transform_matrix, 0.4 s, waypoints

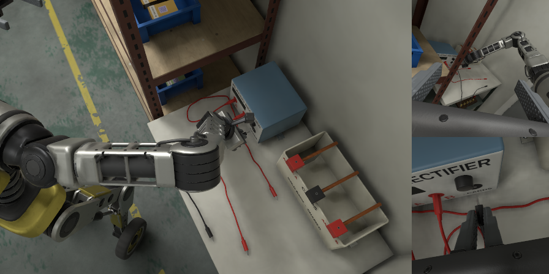R 416 -504 55, 41 -31 -86, -59 -81 1, 11. L 331 85 395, 8 -99 -7, -94 -9 32, 110. Base. Camera 5 -599 1027, 34 18 -92, 45 -89 -1
right matrix: 0.693 -0.590 0.415 0.416 -0.502 -0.808 -0.310 -0.504 0.518 0.007 -0.856 0.055; gripper: 0.011
left matrix: 0.323 -0.943 0.076 0.331 -0.041 -0.094 -0.995 0.085 0.946 0.318 -0.069 0.395; gripper: 0.110
base: 0.000 0.000 0.000

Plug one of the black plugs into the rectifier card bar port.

right matrix: 0.693 -0.590 0.415 0.434 -0.502 -0.808 -0.309 -0.516 0.517 0.005 -0.856 0.055; gripper: 0.000
left matrix: 0.323 -0.943 0.076 0.330 -0.042 -0.094 -0.995 0.085 0.946 0.318 -0.070 0.395
